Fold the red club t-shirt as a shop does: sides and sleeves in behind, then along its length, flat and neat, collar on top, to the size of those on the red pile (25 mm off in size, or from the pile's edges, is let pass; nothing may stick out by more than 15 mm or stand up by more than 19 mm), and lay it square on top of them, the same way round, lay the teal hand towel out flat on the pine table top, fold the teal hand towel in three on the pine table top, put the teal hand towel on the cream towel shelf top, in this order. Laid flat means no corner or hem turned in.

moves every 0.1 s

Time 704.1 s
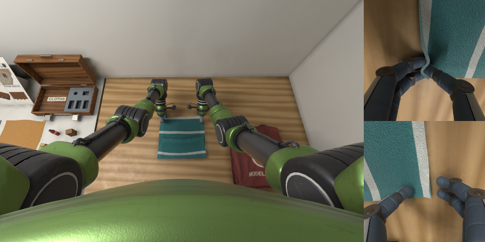C568 R528737354500600497499503600039t500471645i512527647m488528646e544642298 L470739352500599489500489401000t500507644i512494645m488497646e456637305 E500568

R500503502501500500500
R500505502t500504500i500495500m500495500
R500505500t500504500i500495500m500495500
R500504497t500504500i500495500m500495500
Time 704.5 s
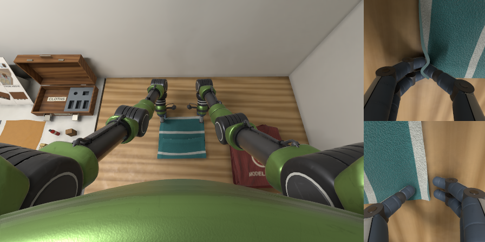C568 R528739355500600497499503600028t500476645i512521647m488521646e544641300 L470739352500599489500489401000t500507644i512494645m488497646e456637305 E500568

R500502496t500504500i500495500m500495500
R500502495499500500500t500504500i500495500m500495500
R500502495498500500500t500504500i500495500m500495500
R500502494497500500500t500504500i500495500m500495500
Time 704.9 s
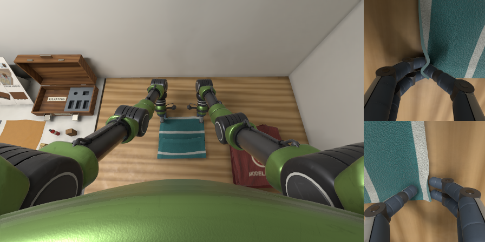C568 R528739354500600496499504600018t500480645i512516646m488516646e544641301 L470739352500599489500489401000t500507644i512494645m488497646e456637306 E500568

R500502494497500500500t500504500i500495500m500495500
R500502494497500500500t500504500i500495500m500496500
R500502493496500500500t500504500i500495500m500496500
R500501494496500499500t500504500i500495500m500496500
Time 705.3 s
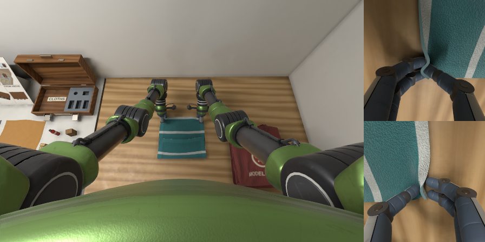C568 R528739353500600493499507600009t500485645i512511646m488511646e544640302 L470739352500599489500489401000t500507644i512494645m488497646e456637306 E500568

R500501494496500500500t500504500i500496500m500496500
Rt500504500i500496500m500496500
Rt500504500i500496500m500496500
Rt500504501i500496501m500496501
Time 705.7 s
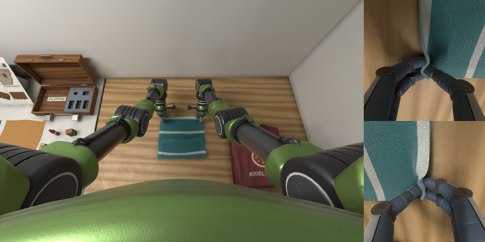C568 R528739352500599490499510599001t500488645i512506646m488506646e543638305 L470739352500599489500489401000t500507644i512494645m488497646e456637305 E500568

Rt500504500i500496500m500496500
Rt500501500i500495500m500495500
Rt500506497i500495498m500496498
Rt500517492i500487494m500488494
Rt500527485i500480489m500480489
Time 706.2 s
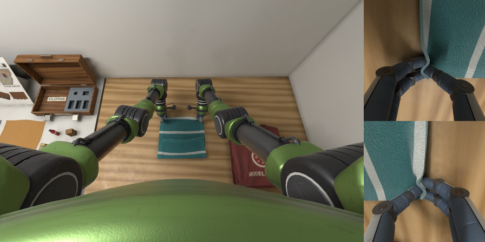C568 R528739352500599490500510599000t500490645i512504647m488504646e543638305 L470739352500599489500489401000t500507644i512494645m488497646e456637306 E500568

Rt500529482i500478487m500478487
Rt500528483m500479488
Rt500527484
L500500498
R500499498504500500500 L500498498504500500500
R500495497508500500500 L500495496508500500500
